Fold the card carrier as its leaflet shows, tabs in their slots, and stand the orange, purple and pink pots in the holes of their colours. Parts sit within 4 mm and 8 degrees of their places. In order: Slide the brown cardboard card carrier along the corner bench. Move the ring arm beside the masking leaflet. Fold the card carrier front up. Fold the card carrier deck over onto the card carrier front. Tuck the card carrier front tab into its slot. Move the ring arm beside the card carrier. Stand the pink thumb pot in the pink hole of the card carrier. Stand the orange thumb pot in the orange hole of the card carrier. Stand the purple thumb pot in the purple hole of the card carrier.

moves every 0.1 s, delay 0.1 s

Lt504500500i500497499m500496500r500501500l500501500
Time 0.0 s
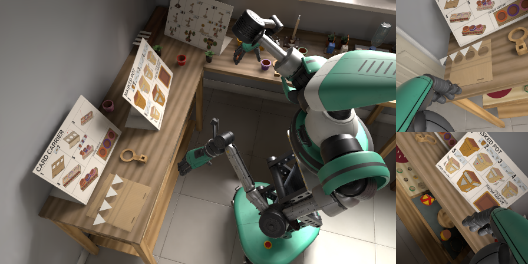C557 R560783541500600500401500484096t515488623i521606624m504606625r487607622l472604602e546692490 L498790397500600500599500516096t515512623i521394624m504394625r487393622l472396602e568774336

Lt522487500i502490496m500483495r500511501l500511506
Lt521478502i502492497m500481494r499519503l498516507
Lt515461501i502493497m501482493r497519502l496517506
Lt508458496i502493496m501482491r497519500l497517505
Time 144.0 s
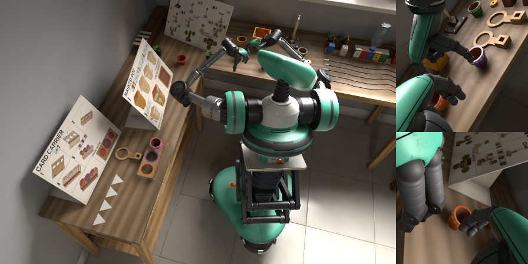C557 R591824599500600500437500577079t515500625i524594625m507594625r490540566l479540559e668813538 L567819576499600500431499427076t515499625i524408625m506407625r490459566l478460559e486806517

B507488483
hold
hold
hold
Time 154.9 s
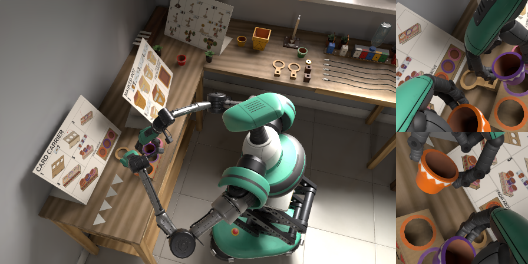C557 R442827437500600500406500466052t516512624i524578626m506579625r490543556l478542551e523813498 L432814408500600500560500420052t515488624i524422625m507421625r490457556l478458551e487801323

R500524501
R501524500
R501521500
R500517500
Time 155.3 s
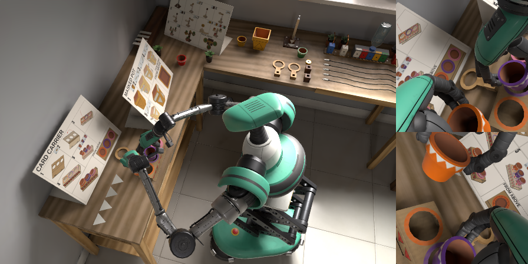C557 R442837437500600500406500467052t516512624i524578626m506579625r490543556l478542551e525818498 L432814408500600500560500420052t515488624i524422625m507421625r490457556l478458551e486801323

R500513500
R501510500
R501506500
hold
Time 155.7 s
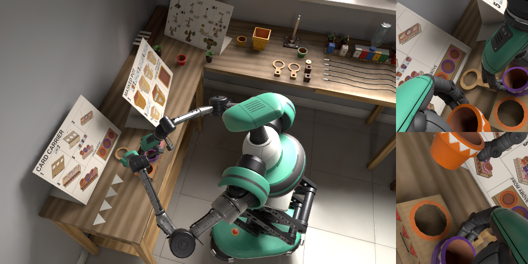C557 R442841437500600500406500467052t516512624i524578626m506579625r490543556l478542551e526820498 L432814408500600500560500420052t515488624i524422625m507421625r490457556l478458551e487801323

hold
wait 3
Lt502485499i499507499
R500500499
hold
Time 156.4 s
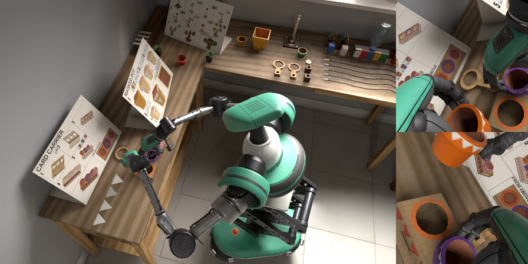C557 R442841437500600500406500467052t516512624i524578626m506579625r490543556l478542551e526820498 L432814408500600500560500420052t515488624i524422625m507421625r490457556l478458551e487801323

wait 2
Rt500508499i500496499m500496499
Rt501500500i500499500m500499500
Rt500499500i500501500m500501500
Rt500499500i500502500m500502500
Rt500499500i500503500m500503500
Rt500498500i500503500m500503500
Rt500493500i500509500m500508500r500499504l501498502
Rt500492500i500511500m500510500l500499503
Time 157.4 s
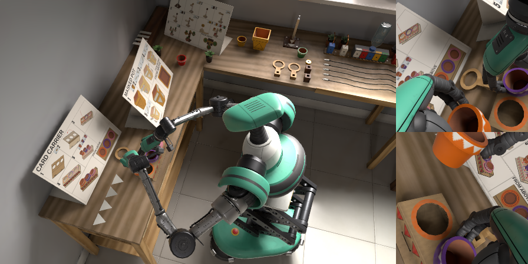C557 R442842437500600500406500467060t516508624i524582625m506583625r490543556l478542551e526820498 L432814408500600500560500420052t516489624i524422625m507421625r490457556l478458551e487801323

Rr500497504l501498506
Rr500499505l500499504 Lt500484498
Rr500499505
Rt499500500r500500504l500500502
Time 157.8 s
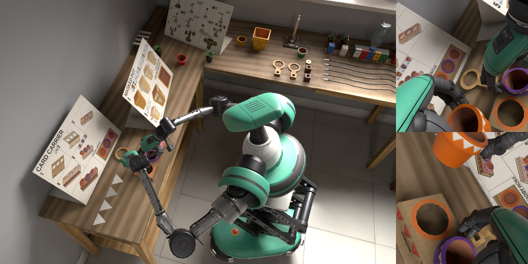C557 R442842437500600500406500467076t516501624i524592625m506592625r490540562l478540556e526820498 L432814408500600500560500420052t515488624i524422625m507421625r490457556l478458551e487801323

R500496500
R500490500l500500502
R501481500r500500501
R501471500
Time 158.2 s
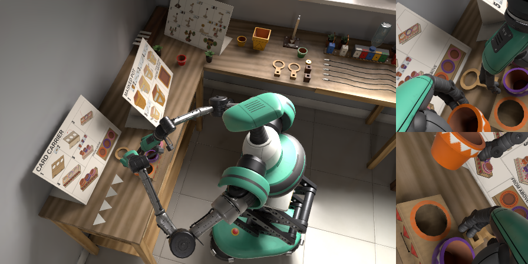C557 R442839437500600500406500467076t515501624i524592625m506592625r490540565l478540559e525818498 L432814408500600500560500420052t515488624i524422625m507421625r490457556l478458551e487801323

R503467503l501499501
R508471506500501500500
R516478513500503500500
R525485521500504499500e512499523
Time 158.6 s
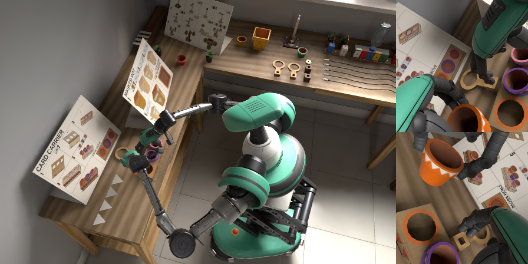C557 R445827439499600500405499468076t515501624i524592625m506592625r490540566l479539560e524814500 L432814408500600500560500420052t515488624i524422625m507421625r490457556l478458551e487801323

R533489528500504499500 L502503504500498500500
R538490532500505500500 L506510511500495500500
R540492532500505499500 L510518520500491500500
R538492531500505499500 L513525526500488500500
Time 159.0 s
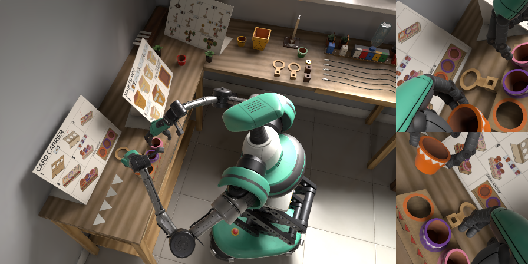C557 R458822451499600500403499474076t515501624i524592625m506592625r490540566l479539560e533817513 L434817411500600500564500423052t515488624i524422625m507421625r490457556l478458551e486803325

R531493527500505499500 L512524526500488500500
R523495520 L509519520500491500500
R514497511500502499500 L506512512500494500500
R506499504 L503505505
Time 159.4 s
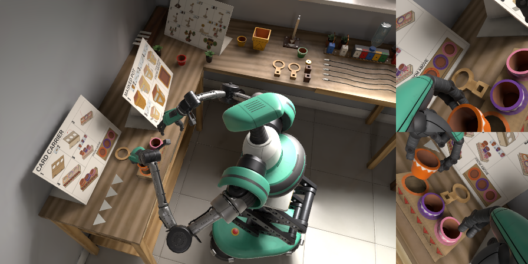C557 R470819461499600500402499480076t515501624i524592625m506592625r490540566l479539560e541818520 L438827421500600500575500434052t515488624i524422625m507421625r490457556l478458551e483806329

L501501501
hold
hold
hold
hold
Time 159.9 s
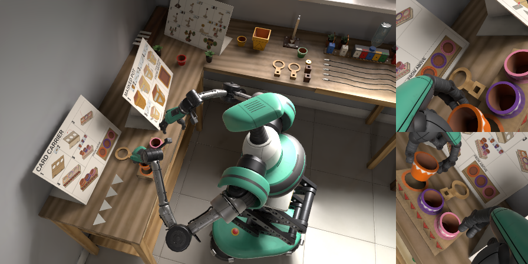C557 R470819462500600500402500481076t515501624i524592625m506592625r490540566l479539560e541818520 L438827422500600500576500435052t515488624i524422625m507421625r490457556l478458551e483807330

L500499499
hold
L500500499
hold
hold
